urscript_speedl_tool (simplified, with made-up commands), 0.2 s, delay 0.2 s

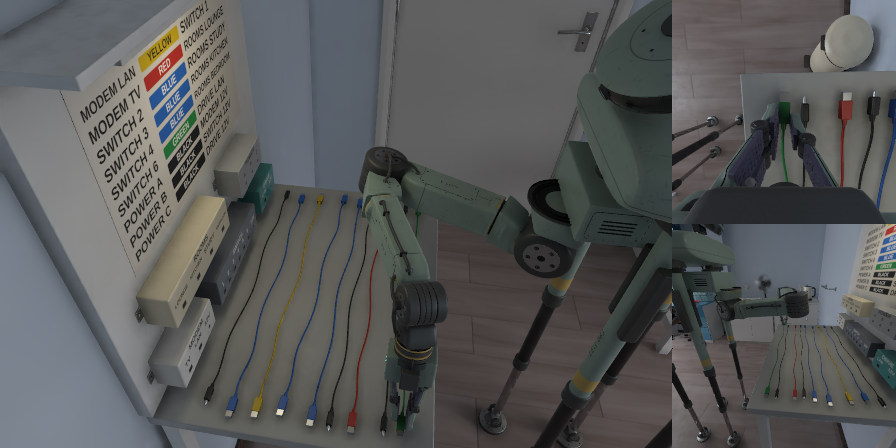R 123 852 435, -6 97 -25, -98 -1 19, 14. Base. Camera 894, 0 67 75, 100 0 0

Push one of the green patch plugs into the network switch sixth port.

speedl(in_tool([-0.138, 0.157, -0.066, -0.18, 0.01, 0.66]), a=5)
rq_move(254)
set_base([0.000, 0.000, 0.00])
